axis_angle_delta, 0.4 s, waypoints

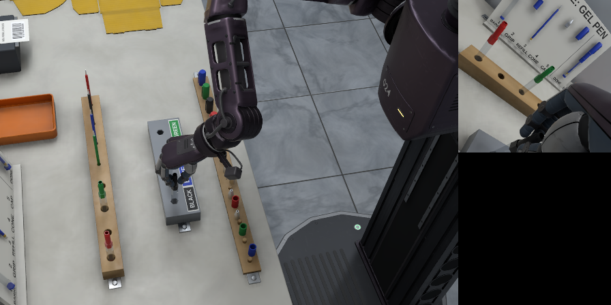R 516 -36 111, 5 -7 -100, 97 -22 7, 6, tips 13 31 105, 20 48 105, 6 51 106, -8 34 52, -18 34 47. Base. Camera 670 664 1146, -21 -57 -80, -96 27 6

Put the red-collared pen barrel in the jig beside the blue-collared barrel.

position: 0.0 0.0 0.0; gripper: 2.6; thumb: 0.0 -1.1 -0.1; index: -0.1 1.0 0.0; middle: 0.0 0.8 -0.1; ring: 0.0 0.0 0.2; little: 0.0 0.0 0.1
base: 0.0 0.0 0.0
